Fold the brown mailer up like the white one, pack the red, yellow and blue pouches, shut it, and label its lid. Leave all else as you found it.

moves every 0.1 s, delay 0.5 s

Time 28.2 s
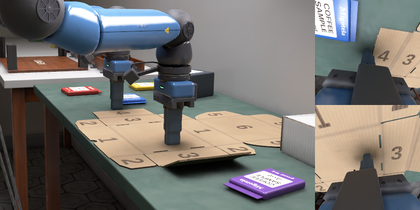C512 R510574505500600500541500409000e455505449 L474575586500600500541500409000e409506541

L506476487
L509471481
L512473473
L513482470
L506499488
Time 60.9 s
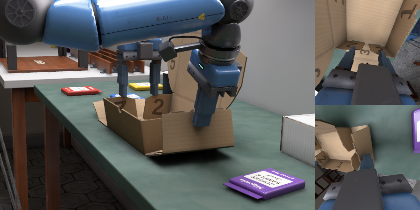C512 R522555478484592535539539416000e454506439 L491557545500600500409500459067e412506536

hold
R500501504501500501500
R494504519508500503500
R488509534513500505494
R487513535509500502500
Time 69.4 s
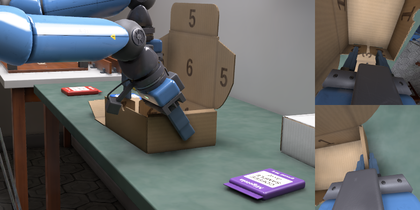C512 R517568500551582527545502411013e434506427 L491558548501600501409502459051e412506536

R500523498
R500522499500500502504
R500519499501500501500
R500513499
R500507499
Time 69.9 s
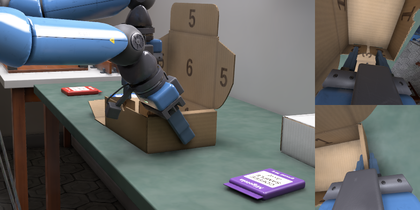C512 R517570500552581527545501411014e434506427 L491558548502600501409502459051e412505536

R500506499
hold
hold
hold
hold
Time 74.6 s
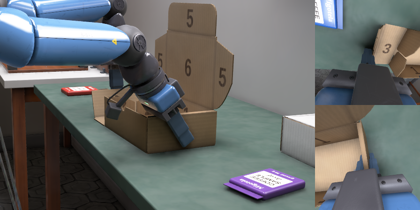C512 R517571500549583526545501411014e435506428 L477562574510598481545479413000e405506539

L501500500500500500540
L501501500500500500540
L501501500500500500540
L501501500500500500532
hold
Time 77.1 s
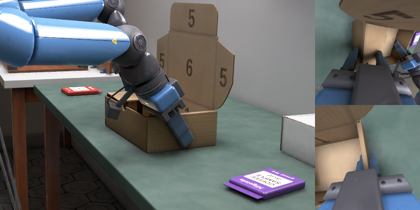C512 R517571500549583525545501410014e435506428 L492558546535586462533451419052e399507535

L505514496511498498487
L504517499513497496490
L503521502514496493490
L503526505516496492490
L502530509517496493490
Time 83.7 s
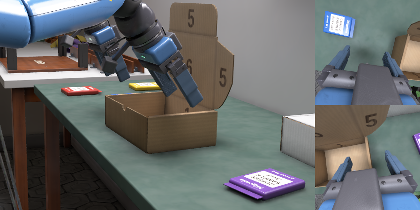C512 R515549499550582527545501411094e432505425 L474551581537591517544499410094e387506527

L478504544497500507500
L478504544497500507500
L478504544498499508500
L478504544498499508500
L480504542497500507500
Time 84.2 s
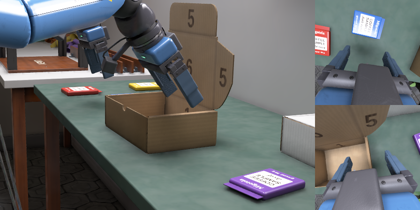C512 R515549499550582527545501411094e432505425 L461554605525596512545499411094e399507535

L482503537497500507500
L485502529498500507500
L489501520498500507500
L494501511498500505500
L498500505
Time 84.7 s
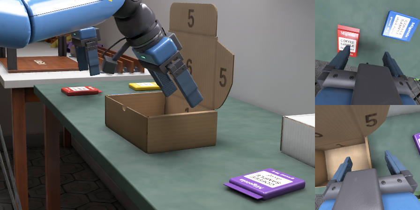C512 R515549499550582527545501411094e432505425 L448556629512599506545500411094e407504554

hold
hold
hold
hold
L499500499
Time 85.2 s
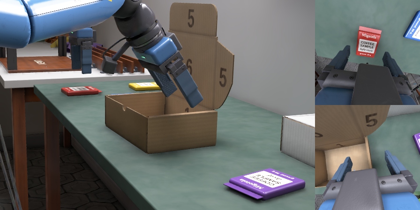C512 R515549499550582527545501411094e432505425 L441558644501600500545500411094e412499569

R499500499 L499499498
L499499499
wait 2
L501511500
L502523500
L502530500
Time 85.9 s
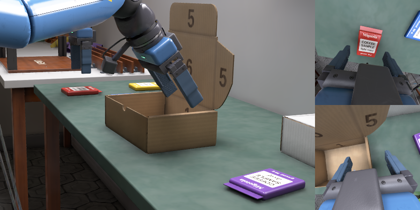C512 R515549499550582527545501411094e432505424 L441557644500600500545500411094e412499569

L502532500500500500500
L501525500
L500515500500500500500
L500507500
hold
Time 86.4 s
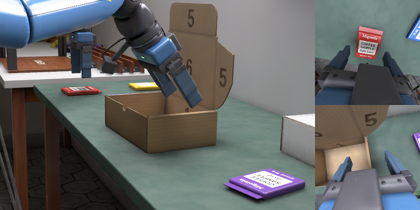C512 R515549499550582527545501411094e432505424 L441562643500600500545500411094e412499569

hold
L500499499500500500497
hold
R500499500 L500500500
hold
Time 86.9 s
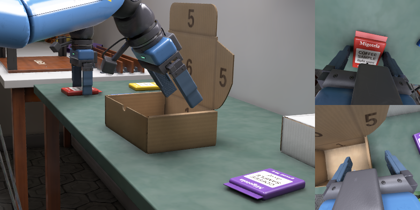C512 R515549499550582527545501411094e432505424 L441574644500600500545500411094e413498571

L500500500500500500496
L499500500500500500497
hold
L500499500500500500497
hold
L500500500500500500497
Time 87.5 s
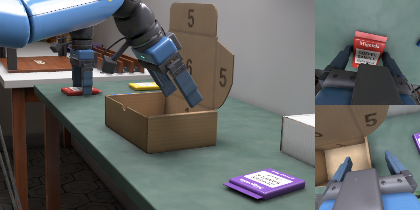C512 R515549499550582527545501411094e432505424 L441574643500600500545500411090e413498571

hold
L500500500500500500497
hold
L500499500500500500497
hold
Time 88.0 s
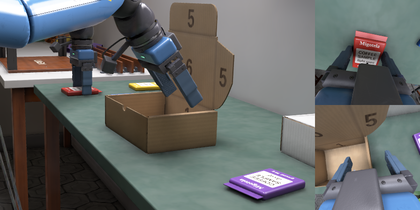C512 R515549499550582527545501411094e432505424 L441574644500600500545500411082e413498571

L500500500500500500497
hold
L500500499500500500497
hold
hold
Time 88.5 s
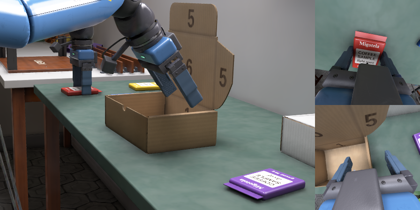C512 R515549499550582527545501411094e432505424 L441574644500600500545500411076e413498571

L500500500500500500497
hold
hold
L500500500500500500497
hold
hold
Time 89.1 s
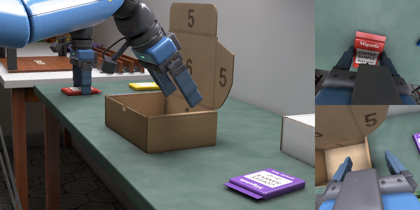C512 R515549499550582527545501411094e432505424 L441574643500600500545500411073e413498571

R496500495 L500487500
R492499490 L501474498
R488499484 L507469486
R487498481 L513471472
R489499484 L518480461
R492499489 L521490456
R496500494 L522495453
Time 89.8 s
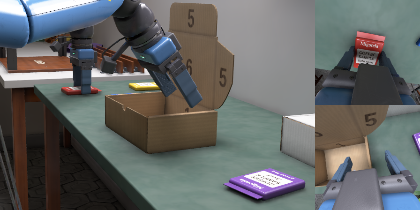C512 R515549498550582527545501411094e431505424 L441572643500600500545500411069e413498570

R499500499 L523496454
L523497454
L522496453
L522495453
L522495454
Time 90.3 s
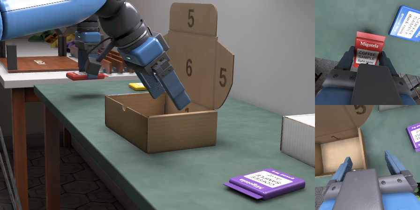C512 R509548490550582527545501411094e424503417 L449559628500600500545500411069e411503558

L522496453
L523496453
L523495454
L522495454
L522496453
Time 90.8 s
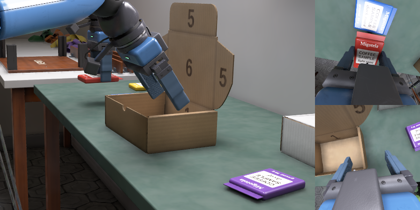C512 R509548490550582527545501411094e424503416 L462557603500600500545500411069e408506545

L523496453
L523495454
L523495454
L523496453
L524495453
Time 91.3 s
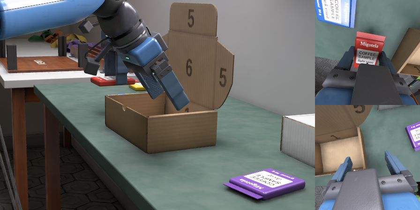C512 R509548490550582527545501411094e424503416 L475554577500600500545500411069e406506539

L523495453
L523496453
L523500454
L521507458
L514524472
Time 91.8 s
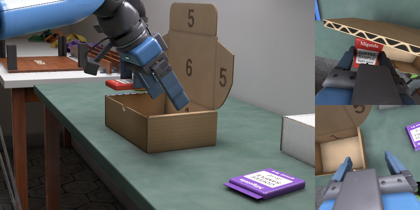C512 R509548490550582527545501411094e424503416 L488552552500600500545500411069e411506537

L507540487
L502542496
L501535500
L500524501
L500515501500500500520
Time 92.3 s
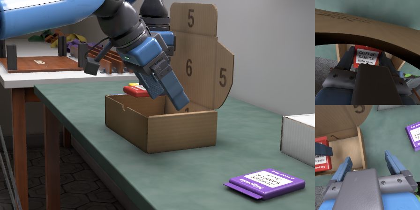C512 R509548490550582527545501411094e424503416 L501552528500600500545500411069e422504533

L500507500
hold
hold
hold
hold
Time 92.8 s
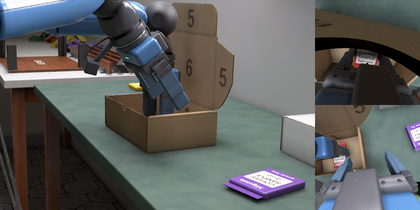C512 R509548490550582527545501411094e424503416 L502572524500600500545500411069e424503532

hold
hold
hold
hold
L500498500
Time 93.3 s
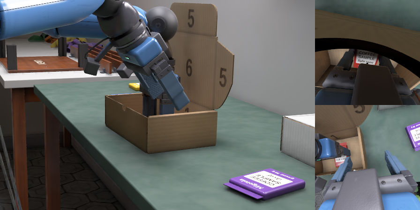C512 R509548490550582527545501411094e424503416 L502573524500600500545500411074e424503532

L500491500
L500481500
L500469500
L500461501500499500504
L496459507500493500500
L492463516500485500500
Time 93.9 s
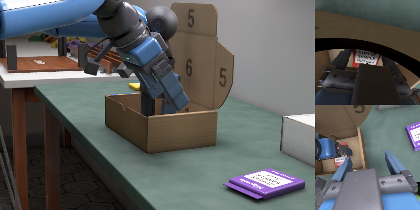C512 R509548490550582527545501411094e424503416 L503572524500600500545500411089e424503532

L486478528500482500500
L480493537500482501500
L478501541500482501500
L478503542500482500500
L478504542500481500500
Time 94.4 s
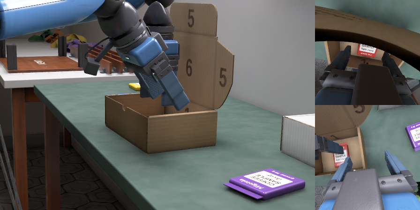C512 R509548490550582527545501411094e424503416 L501554526500600500552500414091e422503532

L478504541501481500500
L478504541501482500500
L479504542501482500500
L481504542501482501500
L485504543500482501500
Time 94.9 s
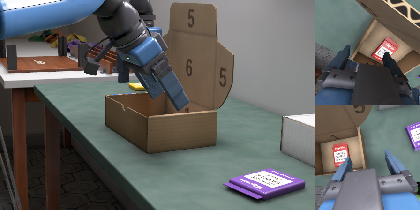C512 R509548490550582527545501411094e424503416 L490551547500600499578499437093e413505536

L492504545500483500500
L499504546501482500500
L503504547501482500500
L505504547501482500500
L505504546501482500500
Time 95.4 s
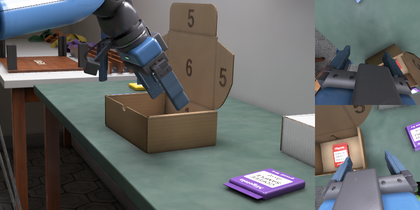C512 R509548490550582527545501411094e424503416 L478553569500600499595500468093e406506537

L505504545500482500500
L505503540500482500500
L504503534501483500500
L503502525501483500500
L502501516501483500500
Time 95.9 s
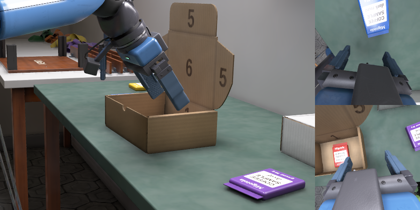C512 R509548490550582527545501411094e424503416 L477556595500600499600500502093e413505545

L501500507500489500500
hold
hold
hold
hold
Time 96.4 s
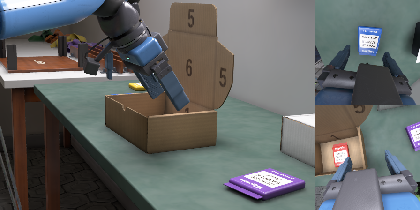C512 R509548490550582527545501411094e424503416 L479557614500600500593500536093e422501557

L500511499
L500523499
L500530499
L501531499
L500524499
L500515499
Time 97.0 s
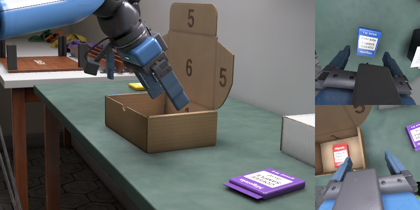C512 R509548490550582527545501411094e424503416 L479558615501600500591500541093e422500558

L500507500
hold
hold
L500499500500500500497
L500500500500500500496
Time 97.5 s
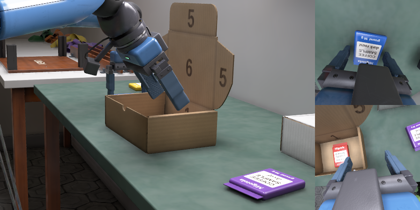C512 R509548490550582527545501411094e424503416 L479573614500600499591500541093e423500559

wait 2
L500499500500500500497
hold
L500500500500500500497
hold
L500500500500500500497
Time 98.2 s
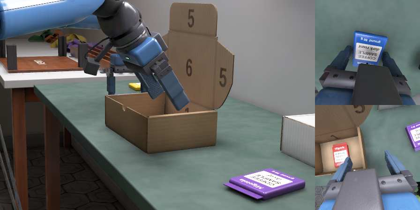C512 R509548490550582527545501411094e424503416 L480574614500600500591500541089e423500559

hold
L499499500500500500497
hold
L500500500500500500497
hold
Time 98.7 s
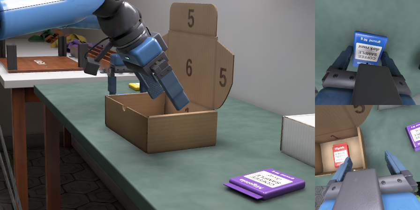C512 R509548490550582527545501411094e424503416 L480574614500600500591500541083e424500559

hold
L500500499500500500497
hold
hold
L500500500500500500497
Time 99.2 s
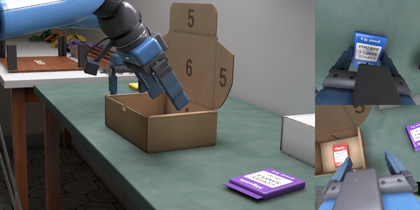C512 R509548490550582527545501411094e424503416 L479574614500600500591500541076e423500559

L500498500
L500489500
L500478499500501500497
L499468494500508500500
L498463488500515500500
L498464479500518500500
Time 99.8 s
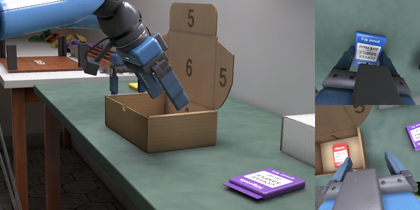C512 R509548490550582527545501411094e424503416 L479574614500600500591500541072e423500559

L497469471500518500500
L496476465500518500497
L495483461500518501496
L495490458500518501508
L495496457499518500508
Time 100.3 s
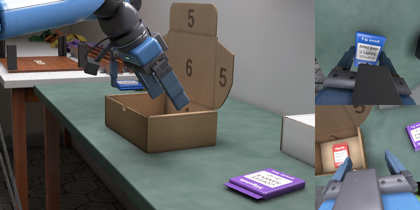C512 R509548490550582527545501411094e424503416 L479561612501600500595500530070e421501556

L495500457499518500500
L496501457499518500500
L502500458500518500500
L508500458500518500500
L514500460499518500500
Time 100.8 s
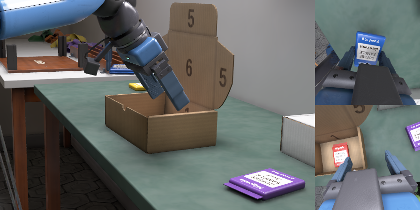C512 R509548490550582527545501411094e424503416 L478549592500600501600500496068e414505546

L518500461499518500500
L521500462499518500500
L521500462500518500500
L521500462500518500500
L520500462499518500500
